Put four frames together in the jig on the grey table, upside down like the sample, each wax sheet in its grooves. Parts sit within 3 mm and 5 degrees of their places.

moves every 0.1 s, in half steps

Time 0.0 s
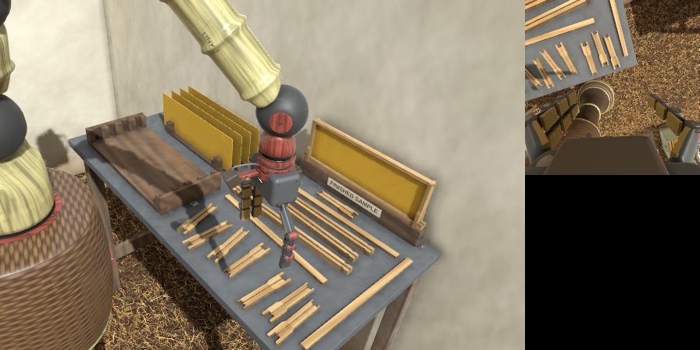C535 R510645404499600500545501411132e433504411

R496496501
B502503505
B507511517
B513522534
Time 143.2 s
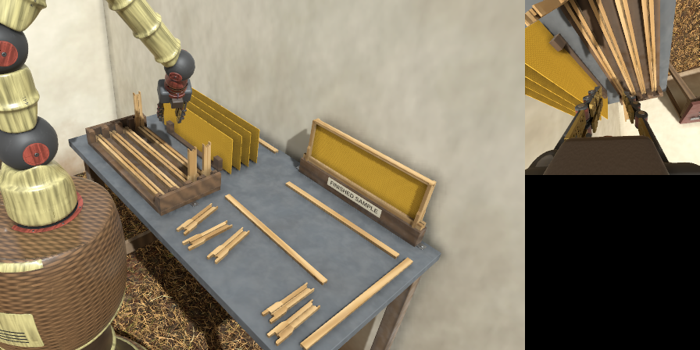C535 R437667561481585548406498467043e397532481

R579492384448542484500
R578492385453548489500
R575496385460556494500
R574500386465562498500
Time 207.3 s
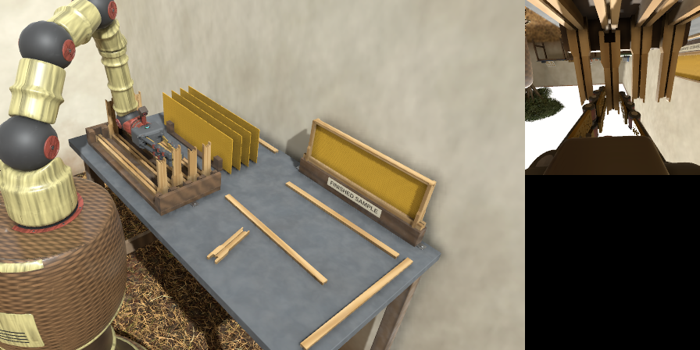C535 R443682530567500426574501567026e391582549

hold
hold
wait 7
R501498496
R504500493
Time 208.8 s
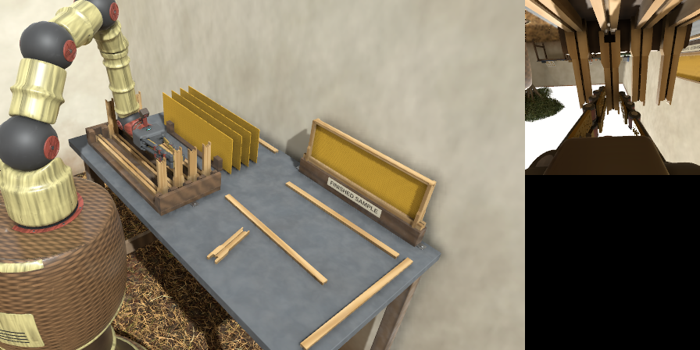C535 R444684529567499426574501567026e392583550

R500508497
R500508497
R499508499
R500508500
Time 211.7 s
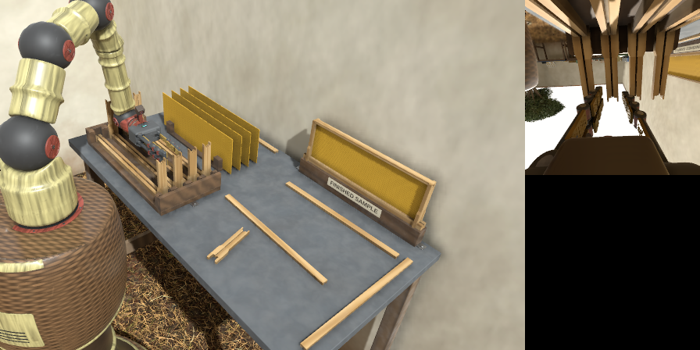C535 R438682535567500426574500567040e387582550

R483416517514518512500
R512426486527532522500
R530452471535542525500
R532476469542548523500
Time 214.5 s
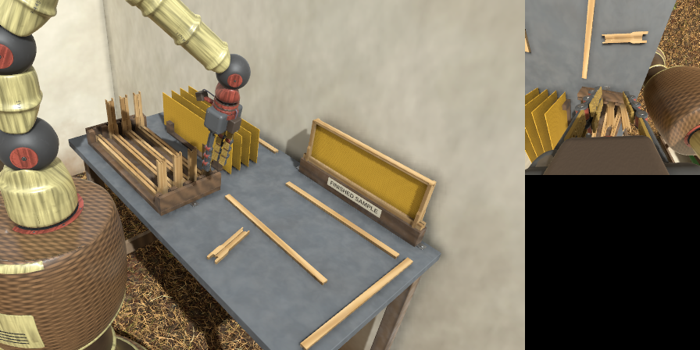C535 R477666502485598511439499421043e407534470

R526496472493566493500
R526498472494568494500
R527500471493568496500
R529504472492566497500
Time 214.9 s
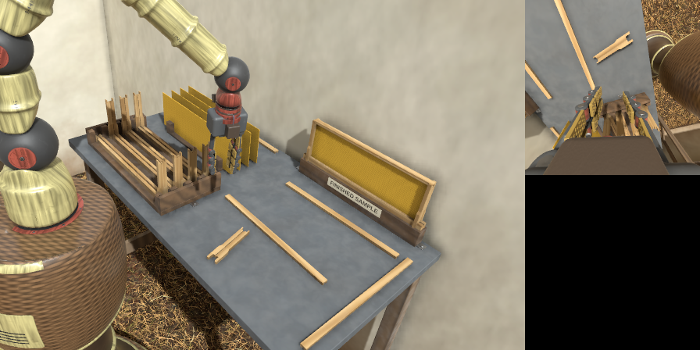C535 R483666496494599511408499461043e406533468

R529510472492566497500
R529516472492568497500
R527526471490568498500
R524532473492564500500
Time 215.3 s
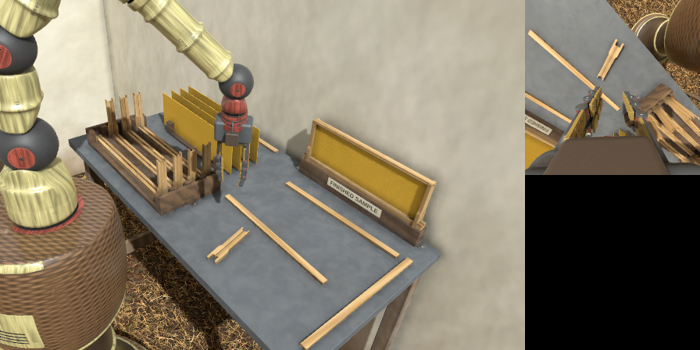C535 R490671490499600506401499510043e411535468

R514520483496540499500
R502504493499514499500
hold
hold
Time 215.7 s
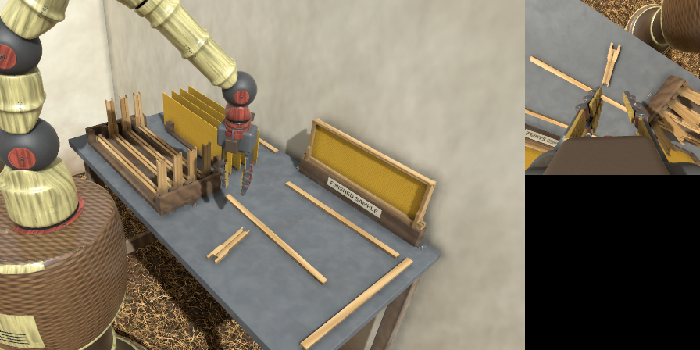C535 R492674488500600504404499528043e413536469

hold
hold
hold
hold
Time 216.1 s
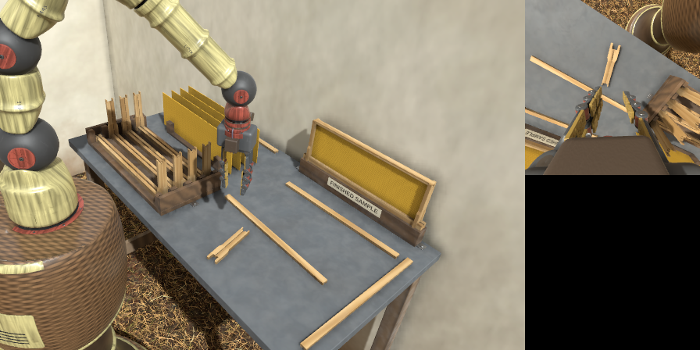C535 R492674488500600504404499528043e413536469

R496496499
hold
hold
hold
R510536487496528501500
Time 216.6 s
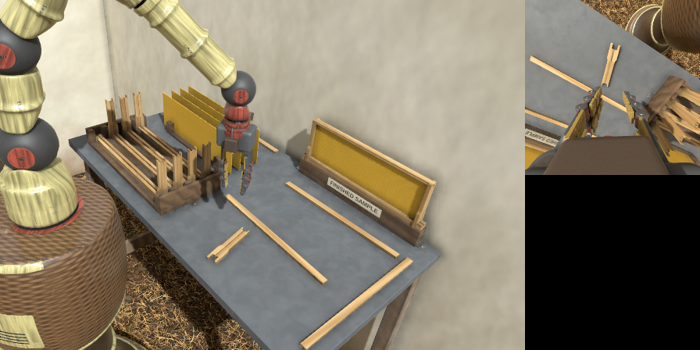C535 R491674488500600504404499528043e413536469

R520578478494552503500
R519604479497546503500
R512602486497528500500
R502582493499514499500
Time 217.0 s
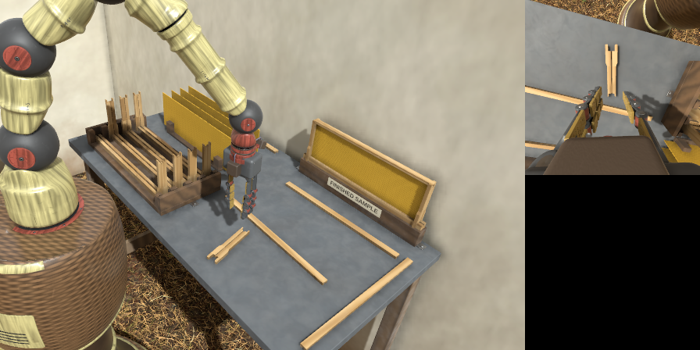C535 R495693485498600500417499555043e428545471

R497554497
R496524499
hold
hold
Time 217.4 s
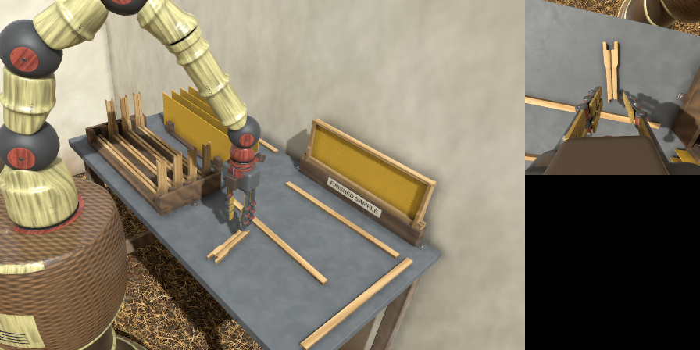C535 R495701485499600500418499557043e432548472

hold
R499522499
R497546497
R497560497
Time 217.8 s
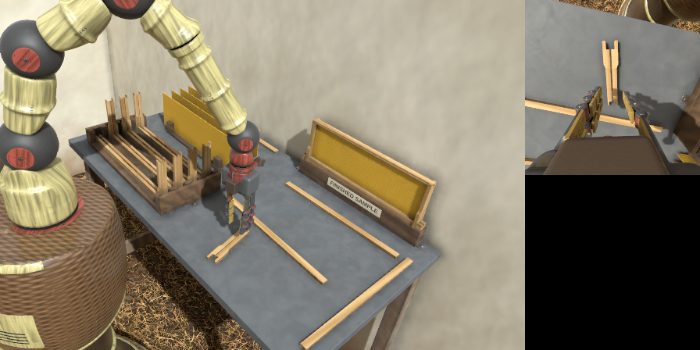C535 R495706485499600500418499557043e436551473

R499556499
R497546500
R497530500500500497479
R496516499
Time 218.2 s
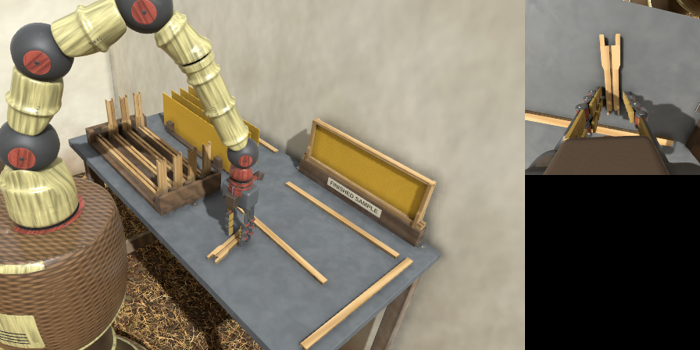C535 R495717485499600500418499557043e442557474

R497504497
R497500497500500500500
hold
R497500497500500500478
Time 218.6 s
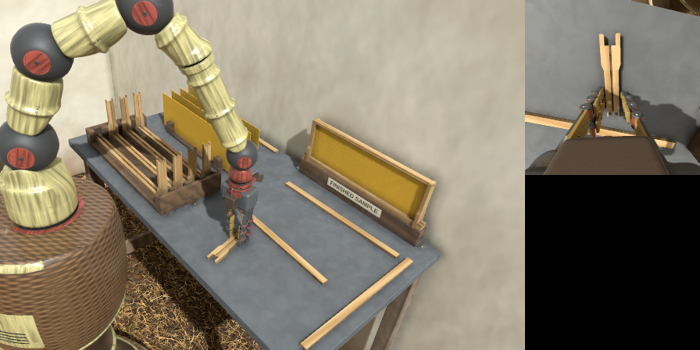C535 R495717485499600500418500557029e442558474

hold
hold
hold
hold
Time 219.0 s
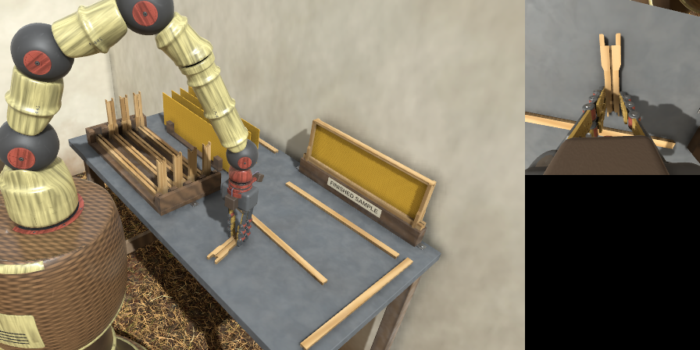C535 R495718485499600500418500557026e442558474

hold
R496474499
R497444500
R496408501500498500500
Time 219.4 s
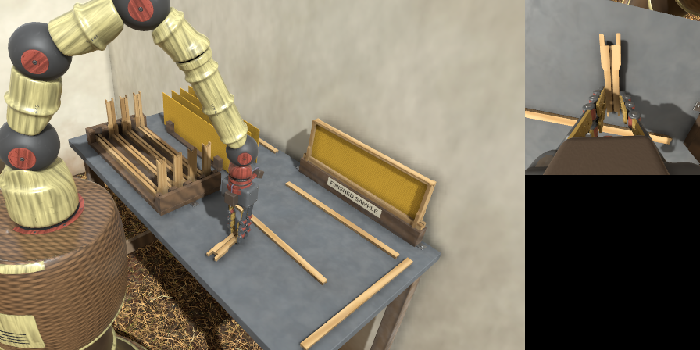C535 R495712485500600500418500557026e439554473

R489388505499494501500
R481374512500490500500
R474372519500484500500
R463376531500476503500
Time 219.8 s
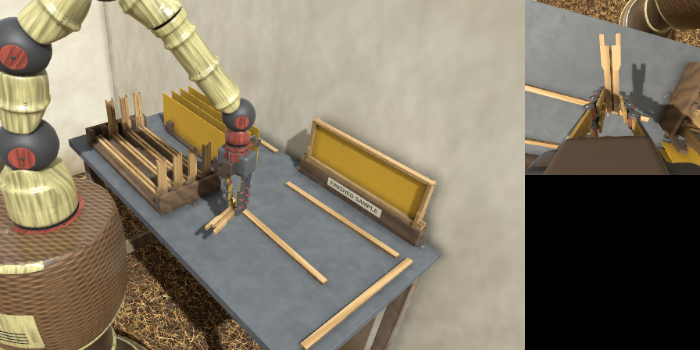C535 R492688487501600500414501551026e421541471

R450384540500468503500
R434400553500458503500
R421414563500448503500
R411436572500442503500
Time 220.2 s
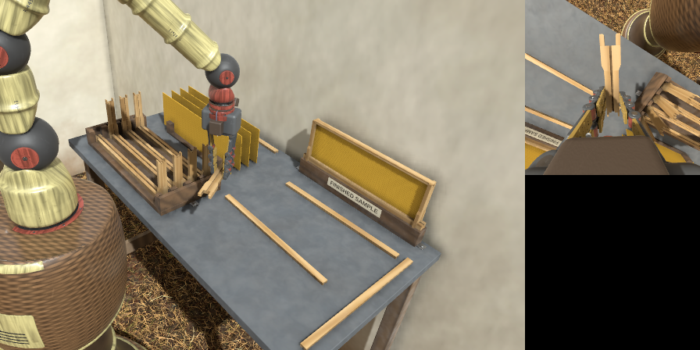C535 R479666498500600499403501523026e401532470

R406456578500438503500
R400474581503436503500
R398486582504436504500
R397492583508440506500
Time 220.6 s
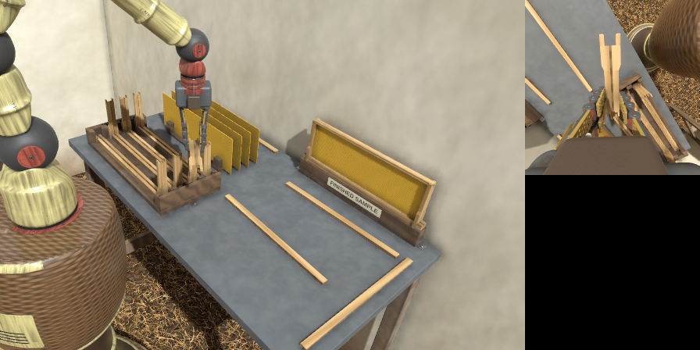C535 R458660516500600499403500477026e387529469

R396496585515446507500
R396496585522456512500
R396496585528464517500
R397496586534470523500
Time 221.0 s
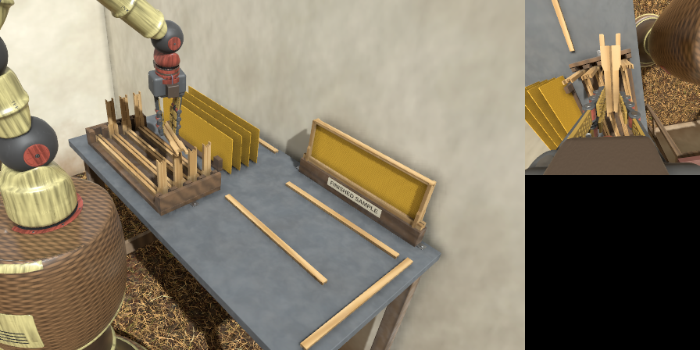C535 R436660534492599512416500446026e381528467

R397496586538476527500
R396494585541482533500
R396494585543486536500
R396494588548492540500
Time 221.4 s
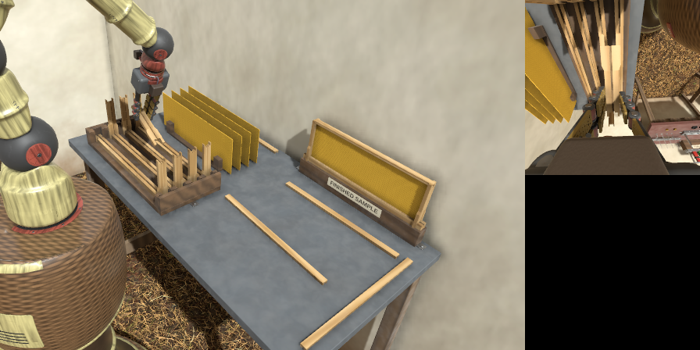C535 R414659553468588535425499434026e382530469

R396492588549496545500
R397494586552498547500
R398498585553500546500
R401506585553502546500
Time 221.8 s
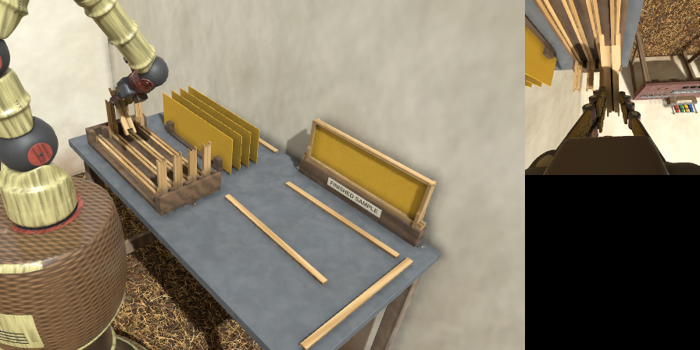C535 R392659572443557560427499432026e390537480

R403514584550502546500
R408532578549502545500
R417552570545502540500
R437574550535502530500
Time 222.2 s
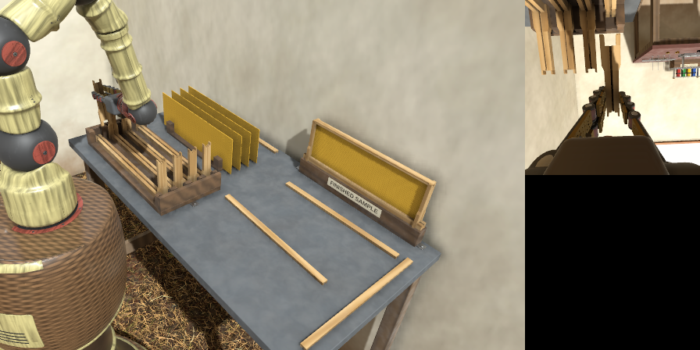C535 R372666589432514572427499432026e400558506

R459586529522502520500
R481574510
R494554500503502503500
R499528496
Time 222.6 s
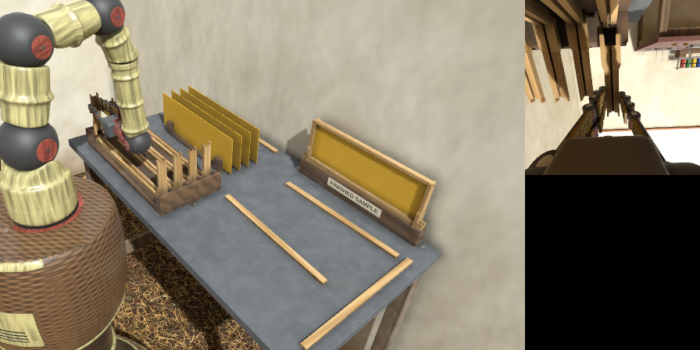C535 R366682593432500574426499432026e404578523

hold
hold
hold
hold
hold
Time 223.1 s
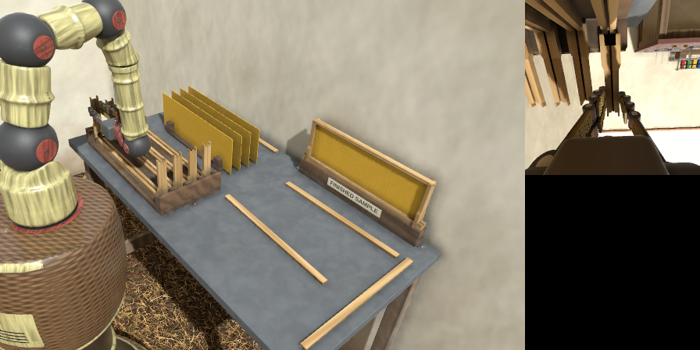C535 R366683593433501574426499433026e404580524

R503496497
hold
R501496499
hold
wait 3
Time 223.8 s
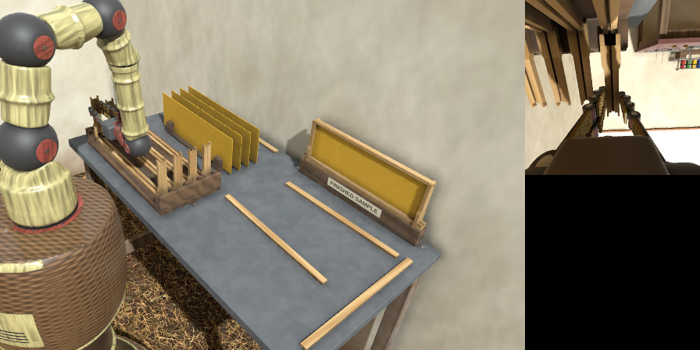C535 R366683593433501574426499433026e404580524

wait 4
R500498500
R497500503
R496502504
R496504504
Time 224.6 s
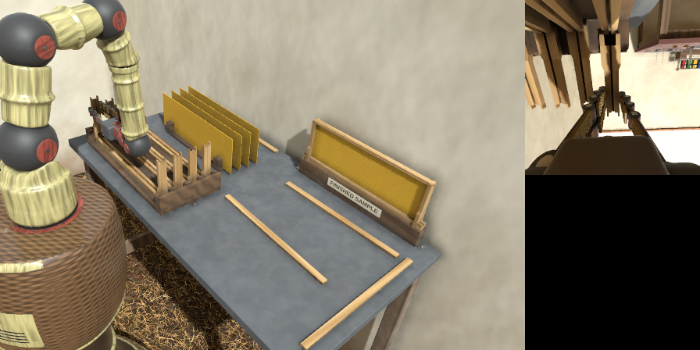C535 R366684594432501574426499432026e404580524

R497506500
R500506497
R501506496
R501506499
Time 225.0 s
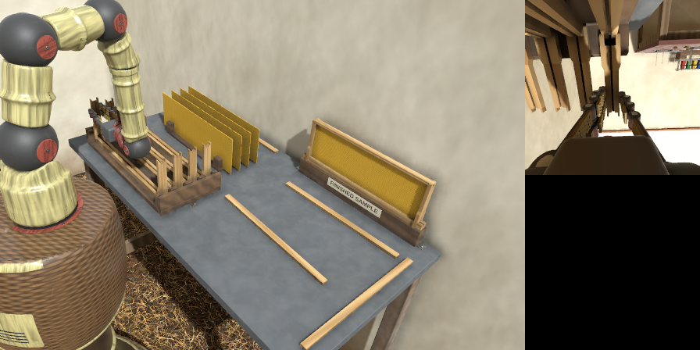C535 R366686595433500574426499433026e404582525

R501508499
R500508497
R501506496
R501506496
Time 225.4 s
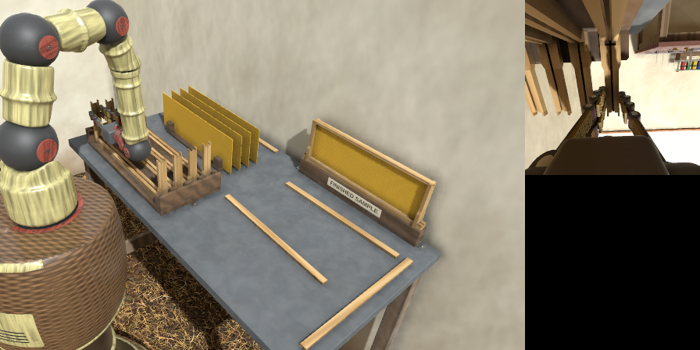C535 R366688595433500574426499433026e405584526

R501508496
R501508496
hold
hold
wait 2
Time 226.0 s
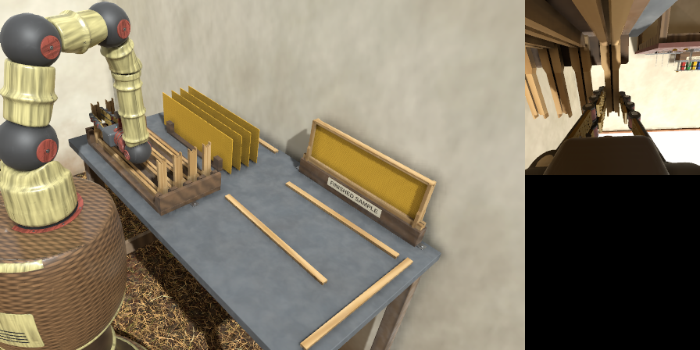C535 R366690594433500574426499433026e405586527

hold
hold
hold
R501498496500500500514
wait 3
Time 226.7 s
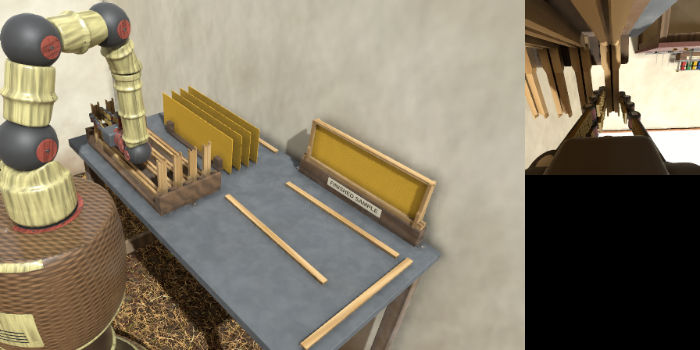C535 R366690594433500574426499433027e405586527

hold
hold
hold
hold
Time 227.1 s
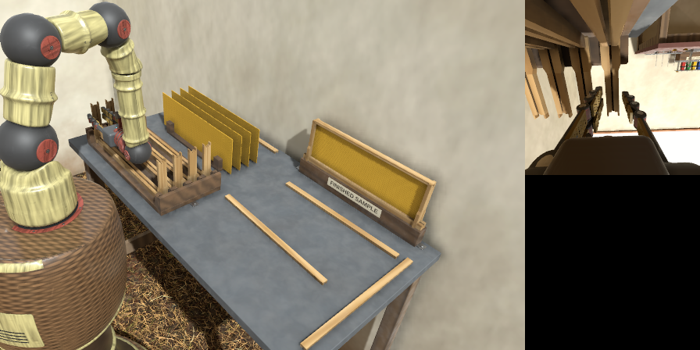C535 R366690594433500574426499433040e405586527

hold
hold
hold
R516482482
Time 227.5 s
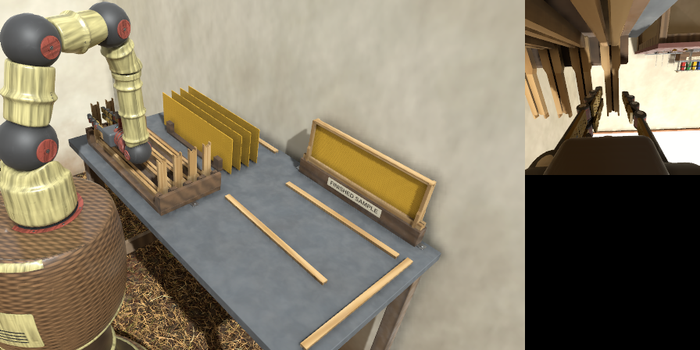C535 R366690594433500574426499433040e405586527

R530464465
R543440453
R549424453499494499482
R554434478493472490500
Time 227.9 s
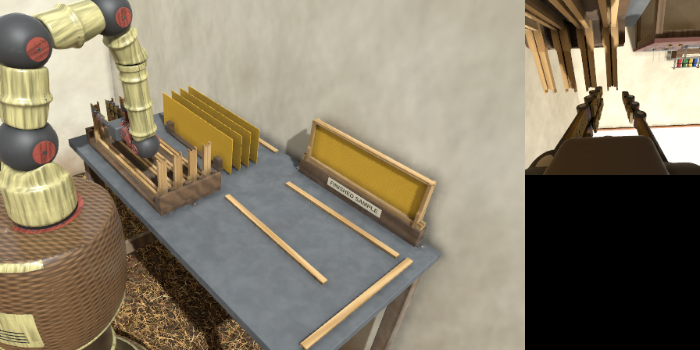C535 R375677585430502571429499430040e410575517

R558458508485450481500
R563478525482440476500
R565486526485438473500
R563486522489438472500
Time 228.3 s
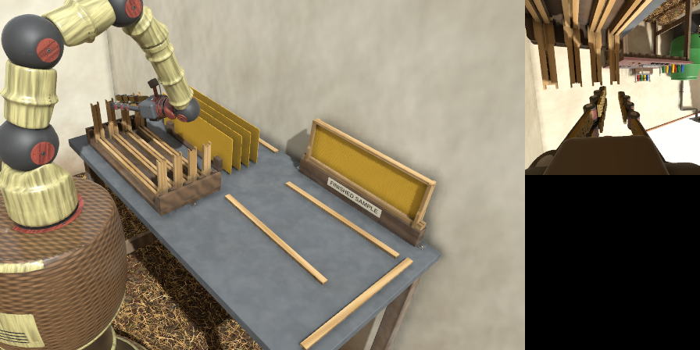C535 R389673590409522534465499406022e417569517

R563486519492440469500
R562486518496440467500
R561488519499440467500
R563488522502440467500
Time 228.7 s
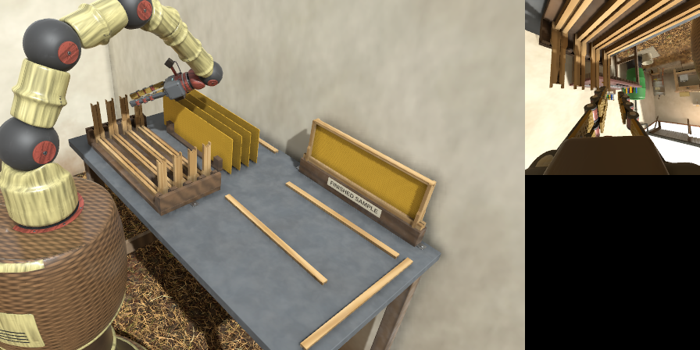C535 R403671594411544492509500400022e419573528

R563488522503438469500
R563488522507438470500
R561488522512440472500
R561486522516440473500
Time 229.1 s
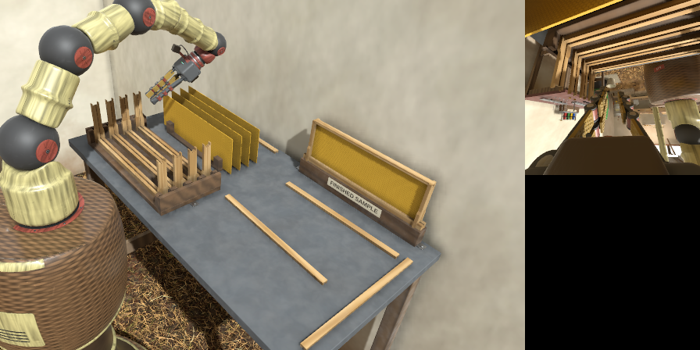C535 R417669599433563460551500414022e418581540

R563486522519438473500
R563486522522438476500
R563486525523438478500
R565486524524438482500
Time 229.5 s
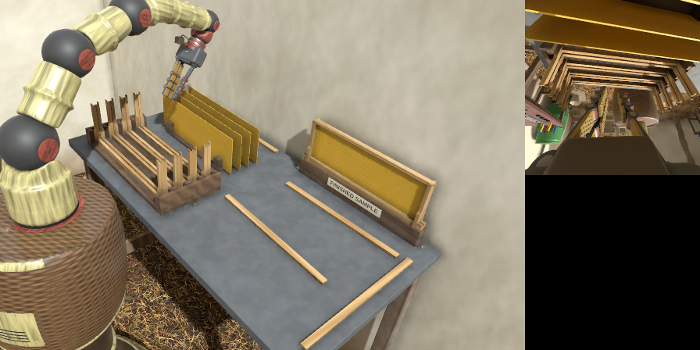C535 R432666605466579449583500445022e414584546

R563486525527438485500
R565486526528438486500
R565486526531438489500
R563486525531438495500
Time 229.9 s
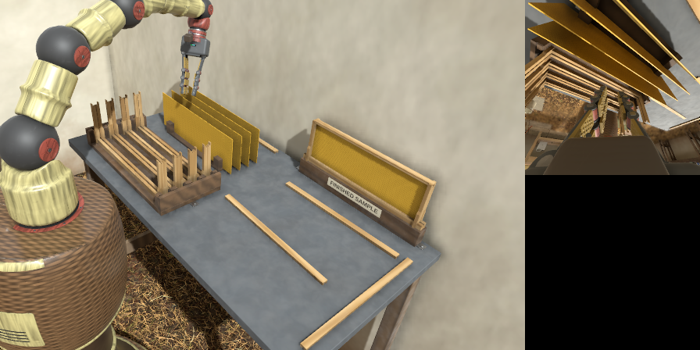C535 R446664611493591458599501487022e410579545

R565484526531438498500
R565486529531438500500
R563486528531438503500
R563488528531438506500
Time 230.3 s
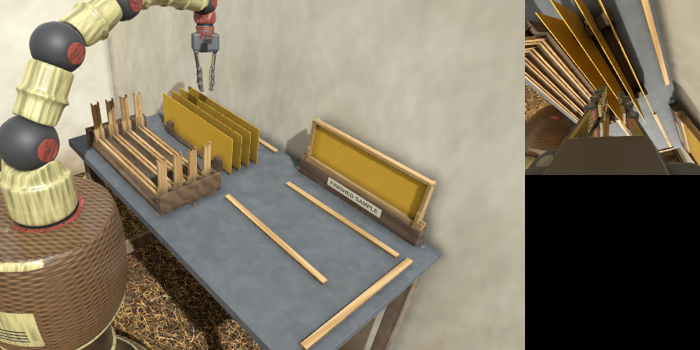C535 R460662617505598479595501531022e411572538

R562492526530438510500
R558504525527442513500
R551522523522450512500
R528536515514468509500
